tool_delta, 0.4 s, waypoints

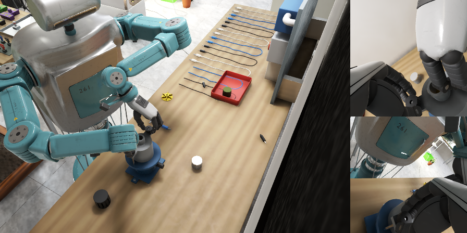R -174 746 545, 0 100 1, -8 -1 100, 18, tips 15 30 124, 21 64 125, 4 64 125. L -120 746 639, -1 100 0, -95 -1 30, 18, tips 15 -30 124, 22 -63 125, 4 -63 125. Camera 920, -2 73 68, 100 3 0

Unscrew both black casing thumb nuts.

R500500499501500483505t500498500i500503500m500503500 L500500499501500481505t500502500i500497500m500497500
